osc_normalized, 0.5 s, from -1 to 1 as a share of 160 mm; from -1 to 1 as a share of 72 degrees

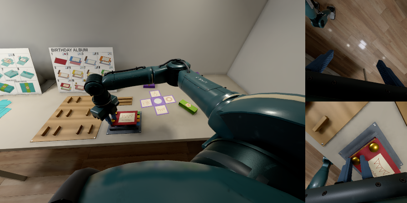R 457 -37 57, 0 0 -100, 55 -83 0, 21. L 164 571 236, 0 0 -100, 0 100 0, 110. Base. Head -33 44. Camera 98 -44 471, 61 -39 -70, -54 -84 0

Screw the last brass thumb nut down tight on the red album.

[0.000, 0.000, 0.000, -0.007, 0.002, -0.813, 0.79, 0.000, 0.000, 0.000, 0.000, 0.000, 0.000, -1.00, 0.000, 0.000, 0.000, 0.000, 0.000]
